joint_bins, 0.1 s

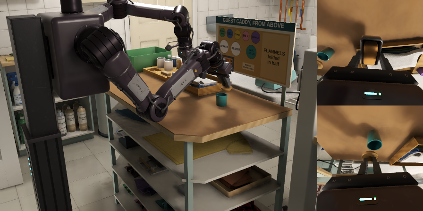R joints 33 -8 -14 86 1 -84 0, 680 -60 103, 56 14 -82, -25 97 0, 15. L joints 108 22 -117 68 -71 18 126, 634 171 116, 14 -2 -99, 18 98 0, 56. Torso joints 719. Base. Camera -238 -1180 528, 43 84 -34, 88 -47 -4

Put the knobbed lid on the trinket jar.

125 129 125 132 129 128 129 29 128 128 128 128 128 128 128 122 128 128 128 128
